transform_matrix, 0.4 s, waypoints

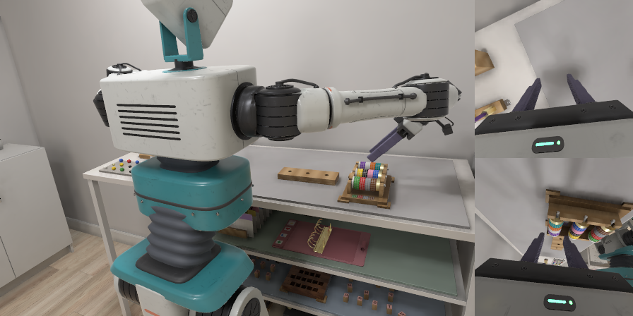R 542 -335 103, -4 68 -73, -100 -7 0, 50. L 539 244 98, 26 -5 -97, -18 -98 0, 68. Base. Camera -515 -503 476, 79 52 -33, 52 -85 -9
right matrix: 0.051 -0.998 -0.043 0.542 -0.733 -0.067 0.677 -0.335 -0.679 -0.003 -0.734 0.103; gripper: 0.050
left matrix: 0.950 -0.177 0.257 0.539 -0.170 -0.984 -0.049 0.244 0.262 0.003 -0.965 0.098; gripper: 0.068
base: 0.000 0.000 0.000

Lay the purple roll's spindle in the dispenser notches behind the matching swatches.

right matrix: 0.057 -0.997 -0.048 0.543 -0.733 -0.075 0.677 -0.356 -0.678 -0.003 -0.735 0.154; gripper: 0.083
left matrix: 0.950 -0.177 0.257 0.539 -0.170 -0.984 -0.049 0.244 0.262 0.002 -0.965 0.098
